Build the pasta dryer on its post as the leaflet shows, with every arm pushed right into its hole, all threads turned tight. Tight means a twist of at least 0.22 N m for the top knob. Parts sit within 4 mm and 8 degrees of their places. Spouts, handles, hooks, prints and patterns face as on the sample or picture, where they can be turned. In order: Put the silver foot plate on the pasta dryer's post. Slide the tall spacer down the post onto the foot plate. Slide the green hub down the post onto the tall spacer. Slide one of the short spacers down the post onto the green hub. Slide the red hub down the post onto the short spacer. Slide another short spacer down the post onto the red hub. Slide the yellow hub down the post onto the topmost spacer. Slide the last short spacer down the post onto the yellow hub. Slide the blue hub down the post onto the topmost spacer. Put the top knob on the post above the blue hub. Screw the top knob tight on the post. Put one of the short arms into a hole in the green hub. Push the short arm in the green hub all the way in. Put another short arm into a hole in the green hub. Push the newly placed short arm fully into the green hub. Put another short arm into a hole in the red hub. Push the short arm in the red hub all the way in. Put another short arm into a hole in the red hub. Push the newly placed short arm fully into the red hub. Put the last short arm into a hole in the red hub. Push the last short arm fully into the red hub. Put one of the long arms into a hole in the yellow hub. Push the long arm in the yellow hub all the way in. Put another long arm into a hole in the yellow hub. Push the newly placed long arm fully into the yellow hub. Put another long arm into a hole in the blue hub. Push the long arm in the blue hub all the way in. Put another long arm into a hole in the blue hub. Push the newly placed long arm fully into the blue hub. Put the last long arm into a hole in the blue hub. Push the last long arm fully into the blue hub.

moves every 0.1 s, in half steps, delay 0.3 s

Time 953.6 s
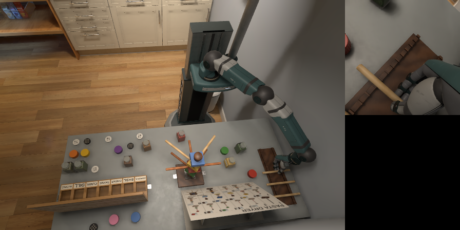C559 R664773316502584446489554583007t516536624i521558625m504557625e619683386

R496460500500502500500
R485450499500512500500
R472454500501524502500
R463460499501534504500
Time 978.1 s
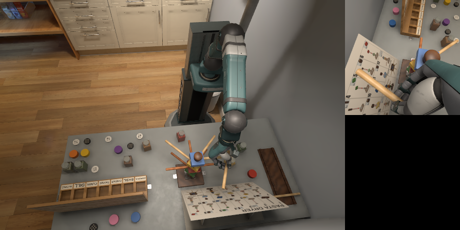C559 R558687299553572455426565517007t515536624i521557626m504557625e562617408

R417486508502538493500
R417490508502536495500
R421494507502534495500
R431496505502532495500
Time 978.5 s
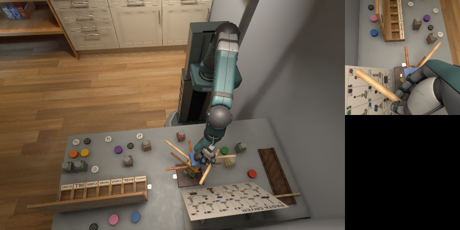C559 R541682301542570443437568537006t515536624i521557626m505557625e558617409

R440500506502528495500
R445502506502526495500
R445504506502526495500
R439512508502530495500
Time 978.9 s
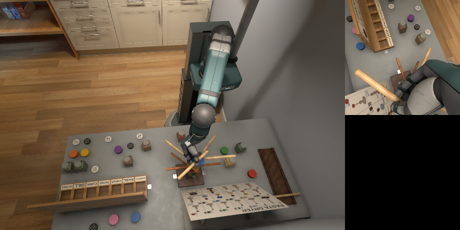C559 R525681302530570435450569552006t515536624i521557626m505557625e553618408

R435520510500534496500
R439534513500538496500
R448548516498538494500
R467566521494536496500
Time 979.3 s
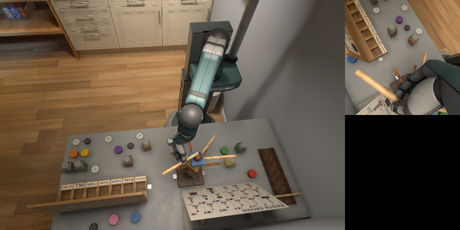C559 R513682303519570431464570562006t515536624i521557626m505557625e549620406

R485576523493530498500
R495566519493522498500
R496548512496516500500
R498526507497508499500
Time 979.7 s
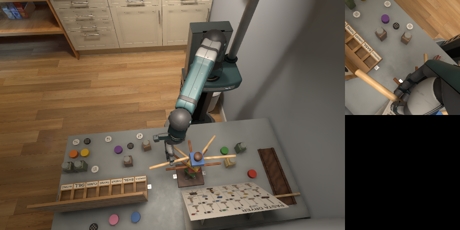C559 R503694306503568427483573567006t515536624i521557626m505557625e545621405

hold
hold
hold
R508500503497504499500
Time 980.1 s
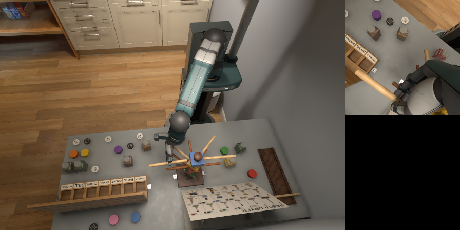C559 R503702308496566425490575566006t515536624i521557626m505557625e545621407

R520500507496506500500
R524498508
R521498505497502499500
R513502499
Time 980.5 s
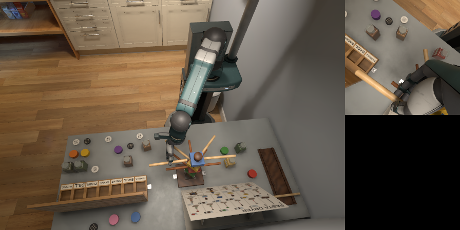C559 R504702309495565424492575565006t515536624i521557626m505557625e546620407

Rt503517494
hold
R503498501
hold
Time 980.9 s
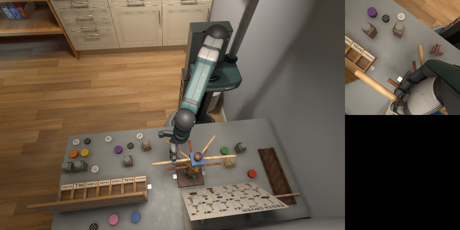C559 R507702309494564423493577564006t515536624i521557626m505557625e548619409

R504498500
R506500500
R506500500
hold
hold
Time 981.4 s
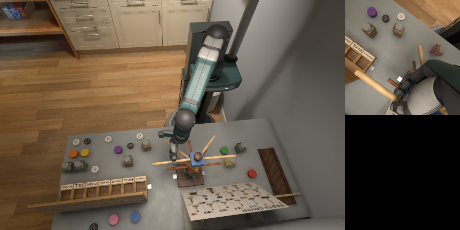C559 R507702310494564423493576564007t516535624i521557626m505557625e548618409

R503498501500500500500t500509498i499494498m500497499
R498498501t499500500i500499500m500499500
Rt500498500i500502500m500502500
Rt500496500i500504500m500504500
Rt500495500i500507500m500506500
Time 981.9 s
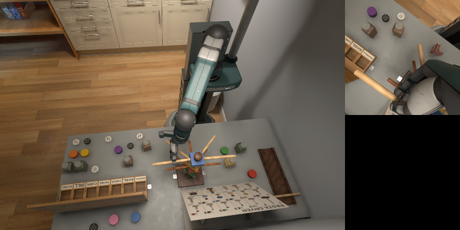C559 R507702309494564423493577564007t517535624i521557626m505557625e548618409

Rt499496500i500506500
R498500501t499498500
Ri500501500
Rm499501500
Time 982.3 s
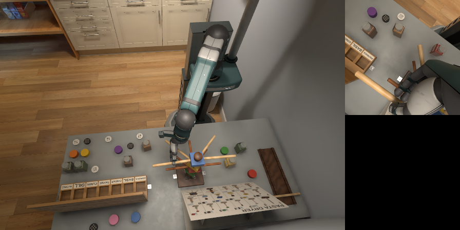C559 R507702309494564423493576564015t516531624i521561626m505561625e548618409

hold
R502500499
R503500501
hold
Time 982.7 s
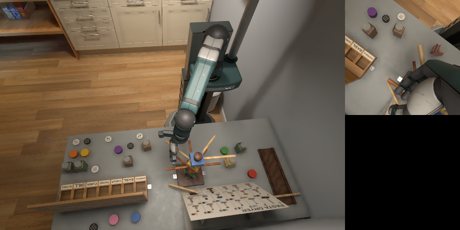C559 R507702310494564423493576564020t515529624i521565626m505564625e548619409

hold
hold
hold
R498498501
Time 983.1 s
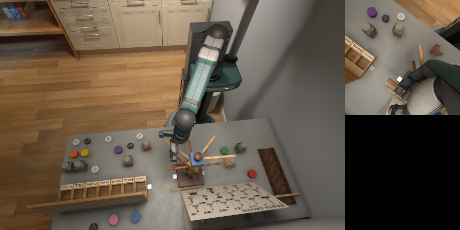C559 R507702310494564423493577564021t515529625i521565626m504565625e548618409

R486490508500504500500
R470484516500508500500
R451484512500510500500
R437490503500510500500
R429498495500510500500
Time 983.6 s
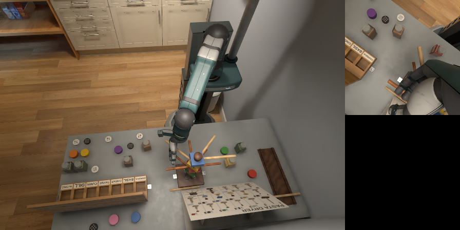C559 R505701311492564423494576564021t515529625i521565626m504565625e548618409

R430500491500510500500
R438498490
R456496485499498503500
R497494480498484505500
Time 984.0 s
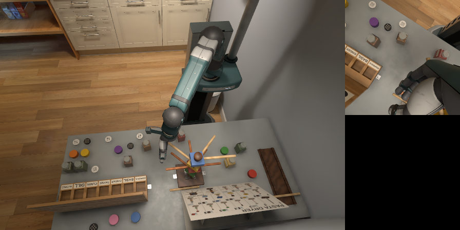C559 R493699311487564424498576565021t515529625i521565626m504565625e543620408

R537488475498472507500
R563486476499466509500
R571486473499464509500
R571486473499462509500
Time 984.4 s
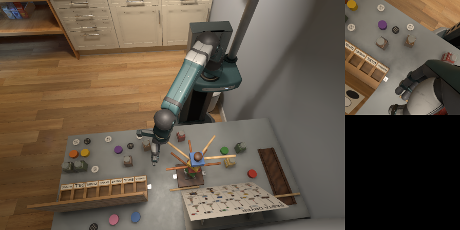C559 R487698307490563423493577564021t515529625i521565626m504565625e539624405

R573486472499462509500
R573486472499462509500
R572486470499462509500
R574486469499460509500
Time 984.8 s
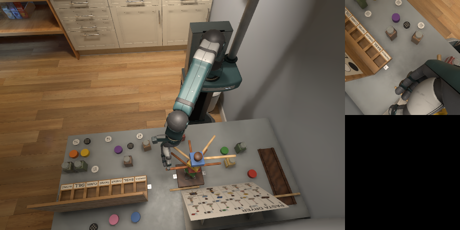C559 R502695302506563422472576559021t515529625i521565626m504565625e544622405

R574486469499462509500
R574486469499462509500
R574486469497462510500
R574486469497462510500
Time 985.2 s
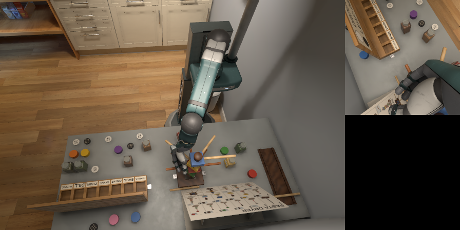C559 R517693296523563426453574548021t515529625i521565626m504565625e549621405

R574484469497462510500
R574486469497462510500
R574486469497462510500
R576486469497462510500
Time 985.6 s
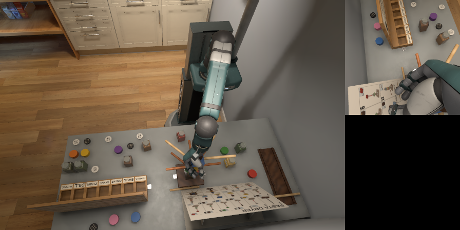C559 R533690290538565434437570532021t515529625i521565626m504565625e553621403

R575488471497462510500
R576496475495464510500
R578502479495464510500
R577514488495462510500
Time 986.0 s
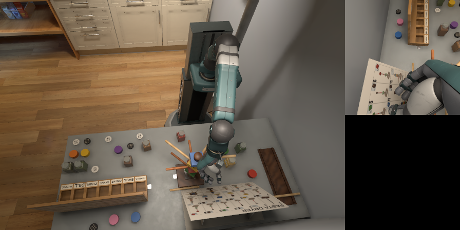C559 R548687284550567445425565512021t515529625i521565626m504565625e558623400

R577522494494462511500
R579530500494464511500
R578532502494464511500
R578536502492464512500
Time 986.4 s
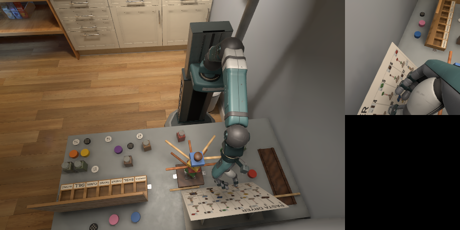C559 R564689281557570457420559490021t515529625i521565626m504565625e562624398

R578536502492464512500
R579536504492464512500
R578534502492464512500
R578534502492464512500
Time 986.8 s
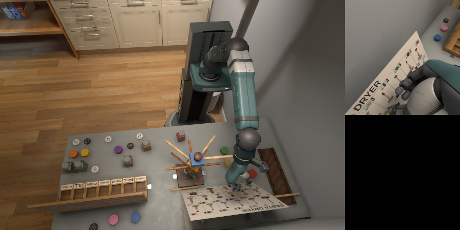C559 R580696282561573469421551466021t515529625i521565626m504565625e567624398

R579536504492464512500
R579536504492464512500
R581534503492464512500
R581534503490464512500
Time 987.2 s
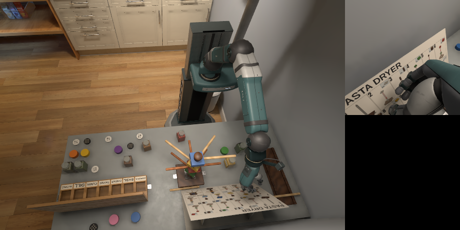C559 R593702283561576479428543446021t515529625i521565626m504565625e572626397

R581536503490464512500
R581536503490464512500
R581536503490466512500
R581534505490466512500
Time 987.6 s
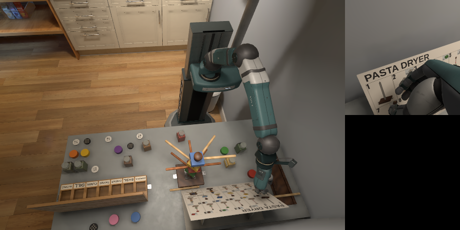C559 R611710284557581491443532425021t515529625i521565626m504565625e578629394

R581536505488466513500
R579544500488466513500
R575554495491466514500
R572568485494466517500
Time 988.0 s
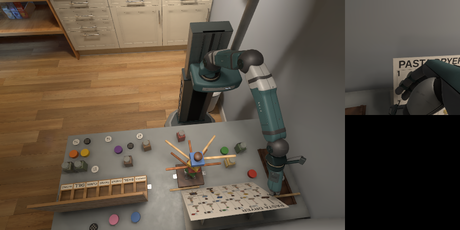C559 R625717285552586498458523412021t515529625i521565626m504565625e584633391

R565580479496466519500
R563590474496466519500
R558592471496468519500
R556590472498470518500
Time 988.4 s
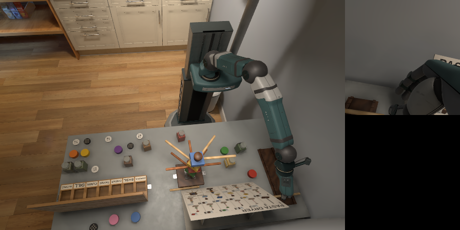C559 R642730283540591505483513402021t515529625i521565626m504565625e591643386

R549582472498472516500
R539564479498478511500
R527542487498486507500
R512518493497492503500
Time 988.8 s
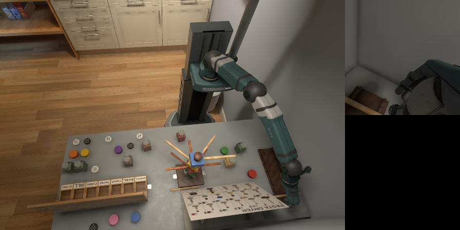C559 R653749278526596512504511401021t515529625i521565626m504565625e599666378

R503506497
hold
hold
hold
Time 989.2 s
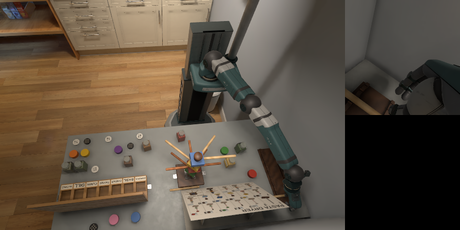C559 R657757276519597513513511401021t515529625i521565626m504565625e602687376

hold
R500498500
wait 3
R507510506t500501500i500499500m500499500
R514524514500498500500
R521538522500496500500
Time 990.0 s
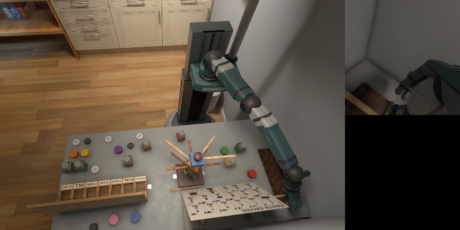C559 R657757275519597513513510401021t515529625i521565626m504565625e602687376

R525542525500496500500
R521538520500496500500
R514532514
R505528509
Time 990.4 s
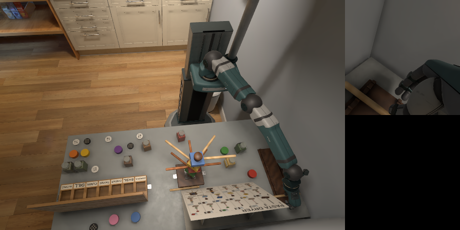C559 R660762279519597513515510402019t516530625i521564626m504564625e603687376

R501526508
R500526504
R499524503
R498516501
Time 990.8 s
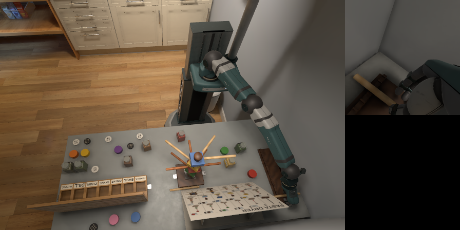C559 R663769281519597513516510402019t516530625i521564626m504564625e605689377

hold
hold
Rt500505500i500494500m500495500
hold
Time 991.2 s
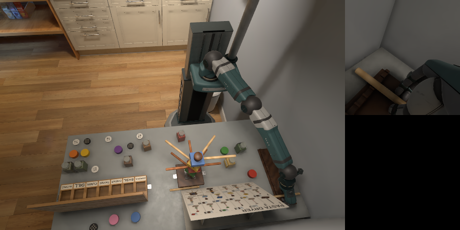C559 R662773282519597513516510402019t516530625i521564626m504564625e605692377

Rt500505500i500493500m500495500
Rt499505500i500493500m500495500
Rt499500500i500498499m500495500
Rm500495500
Rt500507498i499493498m500499499
